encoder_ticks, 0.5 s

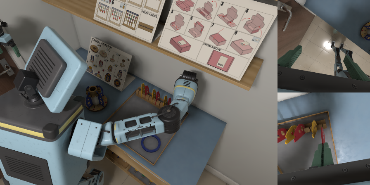R joints 132 68 -120 66 -79 85 15, 488 -613 217, 1 -1 -100, -36 -93 1, 3. L joints 166 67 -113 100 -63 116 -145, 377 415 463, 0 1 -100, 0 -100 -1, 110. Torso joints 463. Base. Camera -287 -538 1157, 63 17 -76, 26 -97 0
3549,2827,682,2793,1145,3014,2224,3,3938,2805,763,3185,1328,3366,399,110,463,0,0,2048

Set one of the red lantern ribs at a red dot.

3615,2969,697,3122,1067,3062,2213,0,3937,2805,763,3186,1328,3365,399,110,463,0,0,2048
